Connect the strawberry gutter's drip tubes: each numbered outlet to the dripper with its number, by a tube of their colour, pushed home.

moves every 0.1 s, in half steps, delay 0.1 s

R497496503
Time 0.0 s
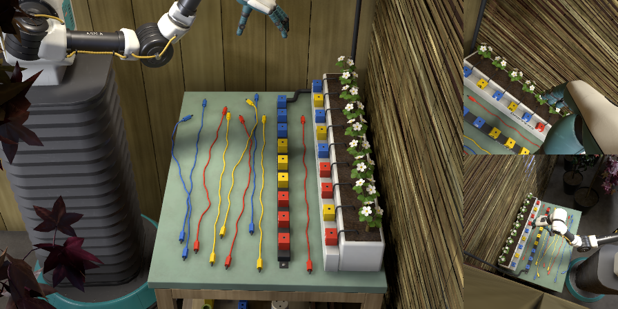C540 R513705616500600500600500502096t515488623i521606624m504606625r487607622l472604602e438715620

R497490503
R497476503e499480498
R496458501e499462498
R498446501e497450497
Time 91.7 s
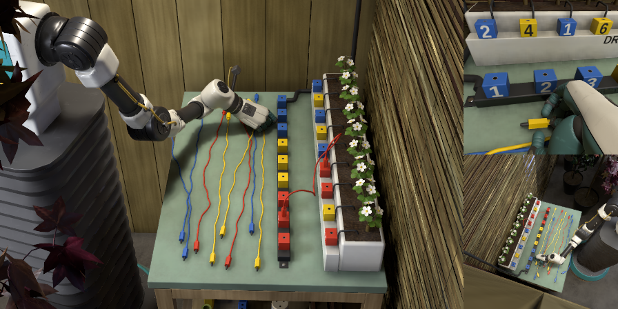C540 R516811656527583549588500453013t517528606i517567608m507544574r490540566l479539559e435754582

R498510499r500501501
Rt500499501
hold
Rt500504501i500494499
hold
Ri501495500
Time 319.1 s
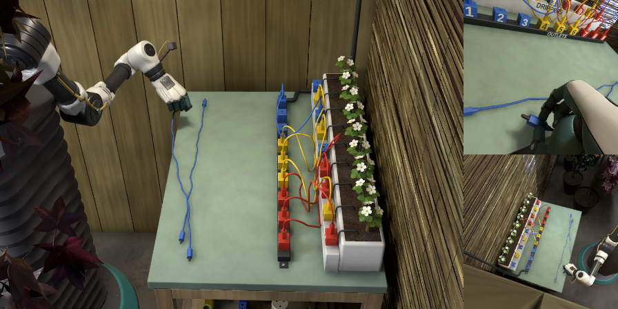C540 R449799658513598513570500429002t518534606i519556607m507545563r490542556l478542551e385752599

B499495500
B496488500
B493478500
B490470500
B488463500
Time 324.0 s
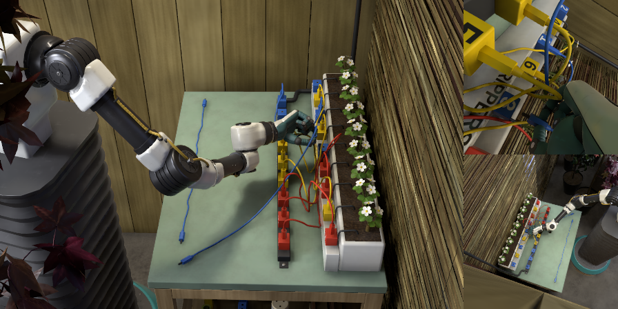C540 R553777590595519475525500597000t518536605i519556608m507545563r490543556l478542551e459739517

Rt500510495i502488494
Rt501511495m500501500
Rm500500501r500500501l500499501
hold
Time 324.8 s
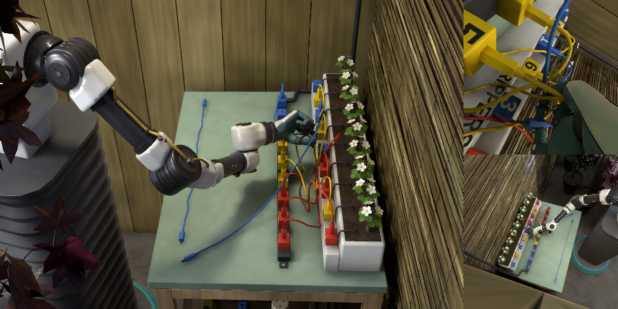C540 R553777591595520475525500597001t516535606i524555608m507546562r490544556l478542551e459739518

R502496501506504499500
R506496502512508496500
R515498503525516493500
R520500502533522487500
R524502504539526486500
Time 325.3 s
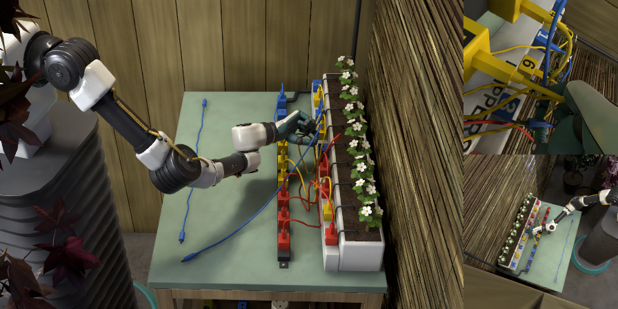C540 R555777591593520470533487594001t516535606i524555608m507546562r490544556l478542551e458742524

R522502503539524486500l501500500
R517500504530520489500t503513493i497489493
R511498502520514492500t503512494i497490494
R503498502
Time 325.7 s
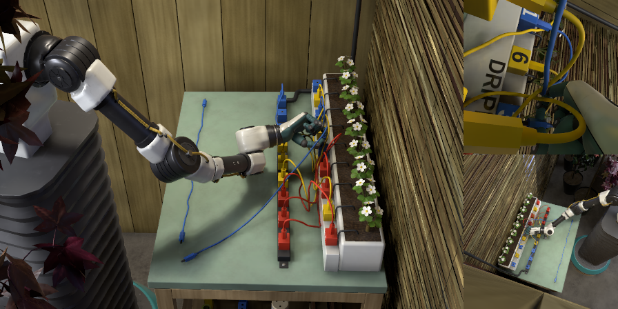C540 R559778591590520461544463582001t516534606i521556608m507546562r490544556l478542551e457744535

R500498500504502498500
R498502499
R498504499
hold
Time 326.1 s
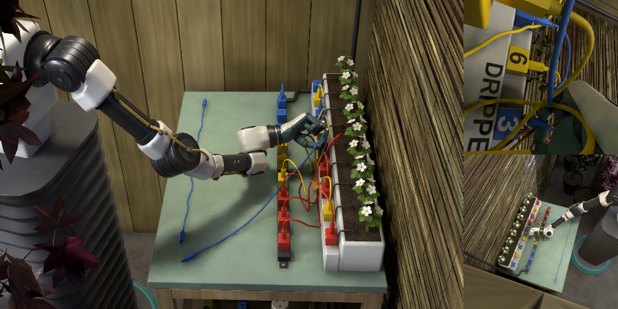C540 R560779591589520460545460580002t516534607i519556608m507546562r490544556l478542551e457744537

R497500501
R497500501
hold
R493502503t503514493i503488493
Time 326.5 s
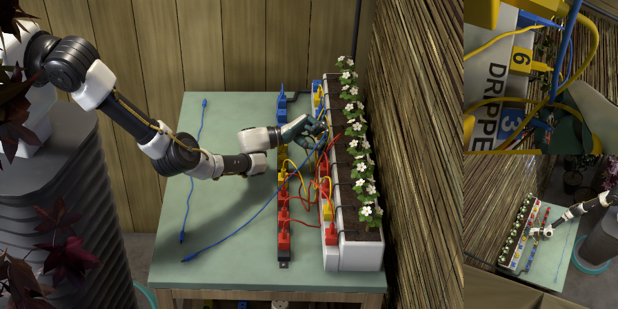C540 R560780591589520460545460580002t516534607i519556608m507546562r490544556l478542551e457744538

R491504503t503516491i503485491
Rt503518489i503484489
Rt504520488i504482488
Rt504522486i504480486
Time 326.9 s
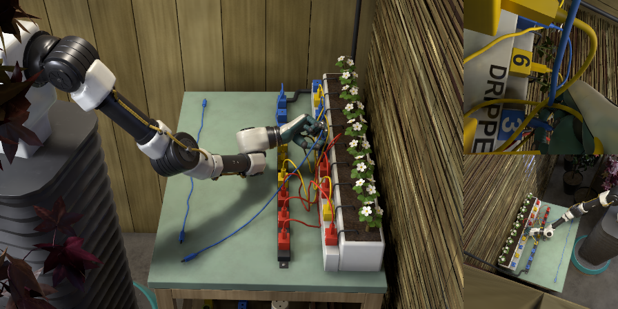C540 R559780591589520460545460580001t516535606i519556608m507546562r490544556l478542551e456745538

Rt505524485i505478484
Ri505478484
R496500499
R494498501
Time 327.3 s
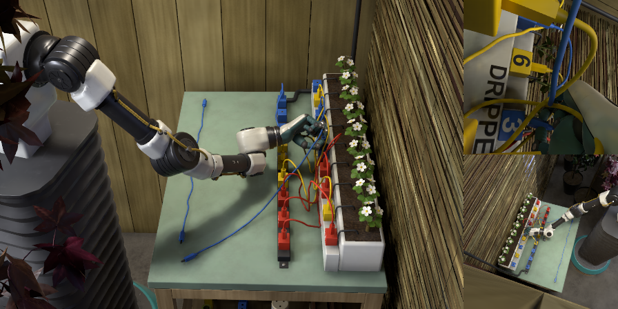C540 R559780591589520460545460580000t516535606i519556608m507546562r490544556l478542551e456745538

R494492501
R496486499
R497482501
R497482501t504520488i504481488
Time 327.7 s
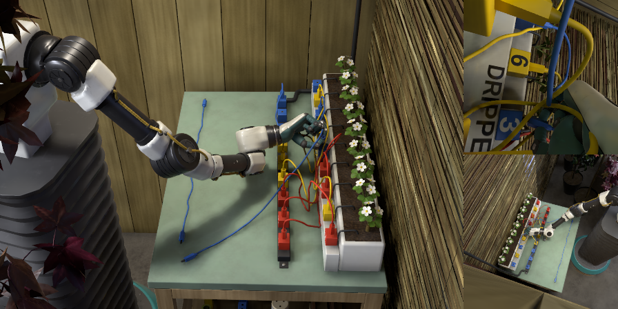C540 R559779591589520460545460580000t516535606i519555608m507546562r490544556l478542551e456745536

R497486501t503516491i503485491m500500499r500500499l500501499
Rt503511494i502489494
hold
Rm500500501l500500501
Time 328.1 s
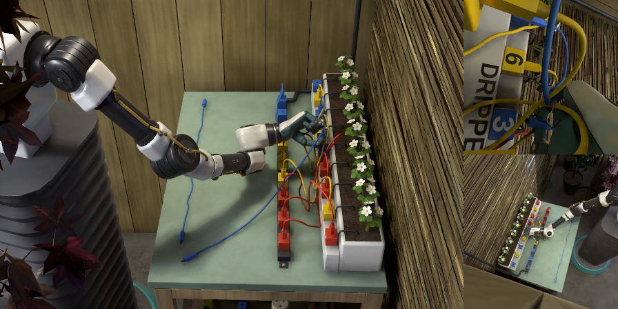C540 R559777591589520460545460580002t516534607i521555608m507546561r490544555l478543550e457744536

hold
hold
R498496499498504503500
R500496500496506509500
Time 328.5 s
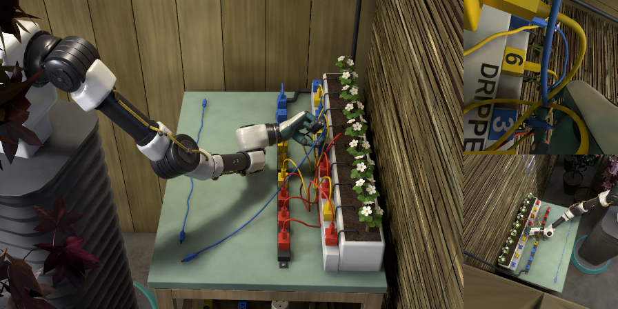C540 R559777591589520459546461580001t516534607i522555608m507546562r490544555l477543551e457744536

R503498499491510516500
R503500499489512519500
R503502499490512518500
R500500500494508513500
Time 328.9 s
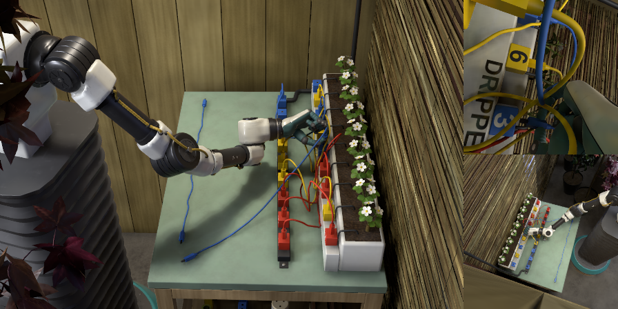C540 R560778591583527451555471578001t516534607i522555608m507546562r490544555l477543551e456745538

R500500500497504508500
R498500499
R498502499
R498502499
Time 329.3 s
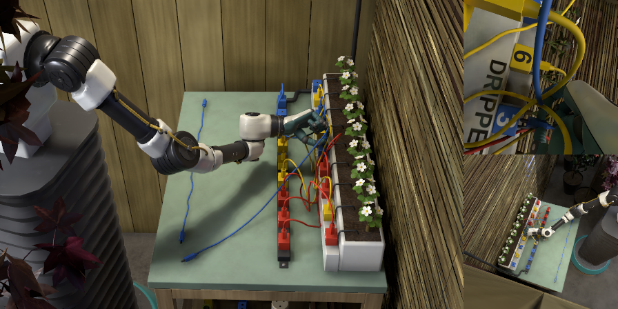C540 R560779590581529449558474578001t516534607i522555608m507546562r490544555l477543551e456745539

R497502501
R497500501
R497500501
R497500501
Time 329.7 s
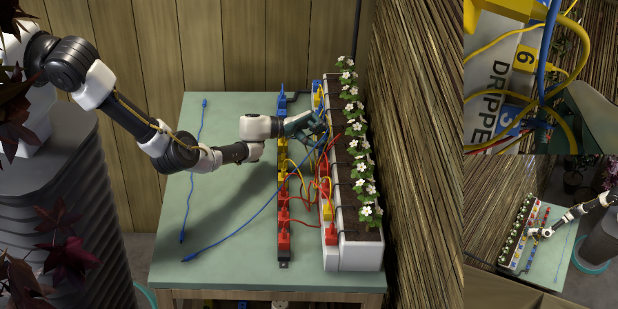C540 R560780591581529449558474578001t516534607i522555608m507546562r490544555l477543551e456745540

R493502503t503514492i500487492r500500501l501499500
R492504504t503517491i500485490
R492504504t504519489i502482488
Rt505521487i504481487
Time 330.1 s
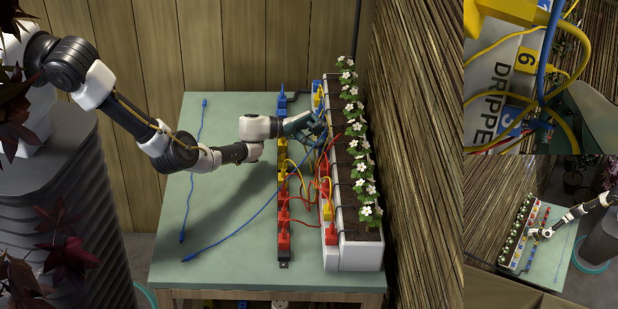C540 R559780591581529449558474578001t514535606i519555608m507546562r490544556l478542551e456745540

Rt506523486i505479485
Rt506523485i505478484
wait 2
R496504499
R496508499
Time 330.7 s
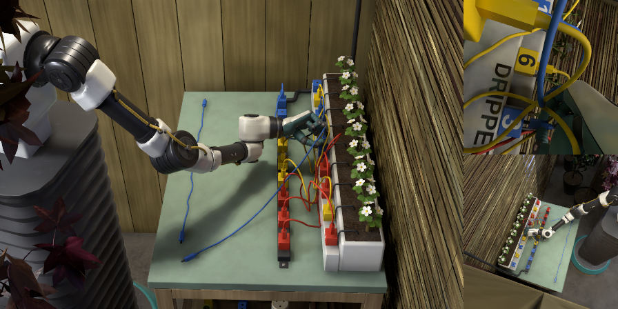C540 R559781591581529449558474577000t514535606i519555608m507546562r490544556l478542551e456745540

R494516498
R494520498
R494522498
R492524497500500500500
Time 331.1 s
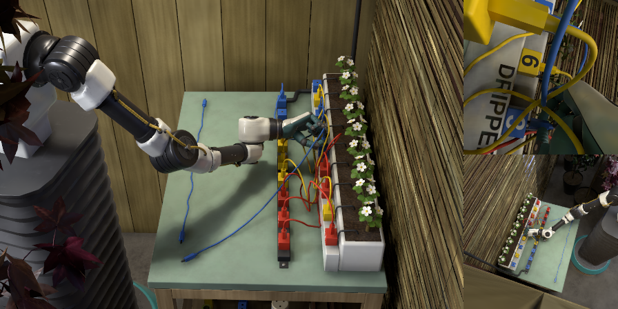C540 R559782591581529449558474577000t513536606i519555608m507546562r490544556l478542551e456745542

R493524495
R493524495
hold
hold
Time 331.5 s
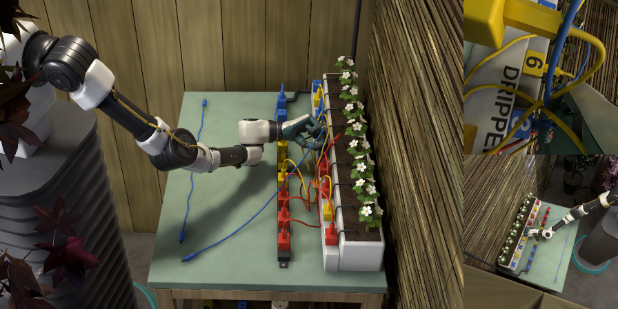C540 R559784591581529450557473577000t512536605i519556608m507546562r490544556l478542551e455745543

hold
R494510498t508520488i504480486m500499501r500499501l500500501
R496504499t507509495i502491494m500499505r500498504l501499503
R496500499t505497500i499506499m500498509r500498507l501498507
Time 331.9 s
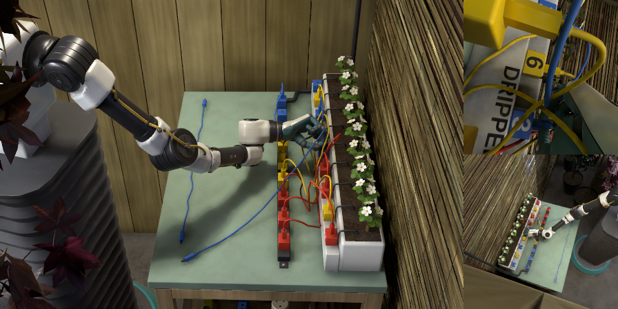C540 R559783591581529450558473577000t512536606i519556608m507545564r490542558l478541552e455745543

R493496503t505491502i499511499m500500508r500498508l500499504
R483488510t505490503i499511500r500499505
R469476520t503492501i499508500m500500502r500499503l500500502
R446464529500500500500i499505500m500499503
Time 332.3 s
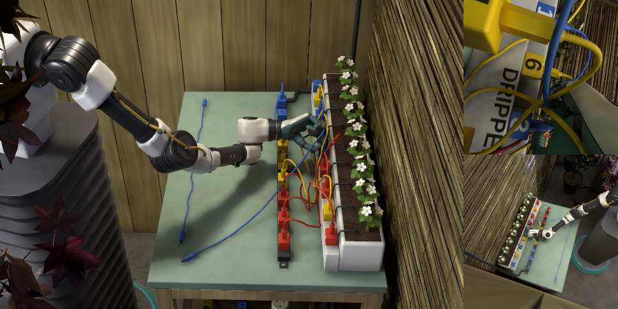C540 R557782593581529450558474577016t518526608i518568607m507544572r490540565l478540557e454746541

R431454533502498504500t501498499i500500501
R421452526504494515500i500498500l500500501
R418454517506490526500t499502499i500497500
R423466505504482537500i500498500
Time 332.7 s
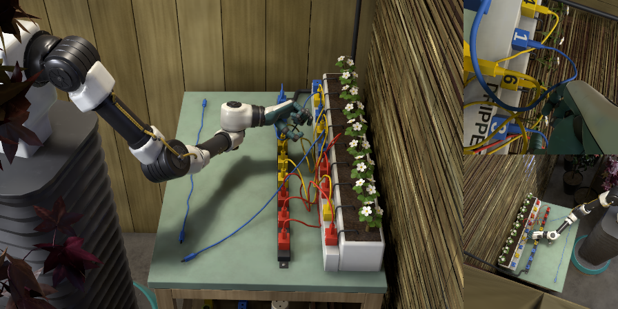C540 R542774598580538454557477579016t519524607i517567607m507543574r490540566l478540559e450749533

R430474503501474544500t499503500
R433486505496468548500l501499501
R432494511492462550500
R427502515487458547500
